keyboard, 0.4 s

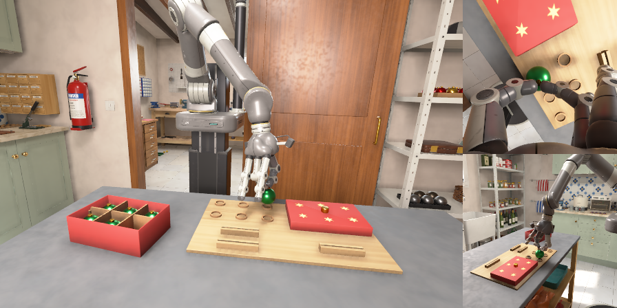R 123 288 726, 14 98 -16, -61 -4 -79, 3, tips 0 -16 158, 30 107 171, 0 10 160, -30 103 173. Camera 370, 1 24 97, 100 -3 0

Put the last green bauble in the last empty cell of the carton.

> a48 r55 s29 e1 x3 index 0 -2 1
